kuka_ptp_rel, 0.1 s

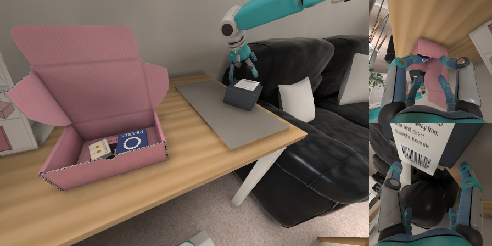R joints 70 53 -81 52 61 -82 19, 576 -553 859, 0 -58 -82, 100 1 0, 126, tips 0 -73 123, 73 0 123, 0 73 123, -73 0 123. L joints 14 64 -15 124 86 -66 -74, 389 260 906, 25 -60 -76, 46 76 -45, 50, tips 0 32 123, 31 0 123, 0 -32 123, -32 0 123. Torso joints 433. Base. Head -26 39. Camera 154 -38 1036, 69 -34 -63, -44 -90 0

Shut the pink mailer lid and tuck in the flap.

R: PTP_REL {A1 -0.44, A2 1.22, A3 0.06, A4 1.96, A5 -0.10, A6 -0.13, A7 0.74}
L: PTP_REL {A1 0.04, A2 -0.02, A3 -0.03, A4 -0.07, A5 0.01, A6 -0.01, A7 -0.04}
L: GRIP(50.3)
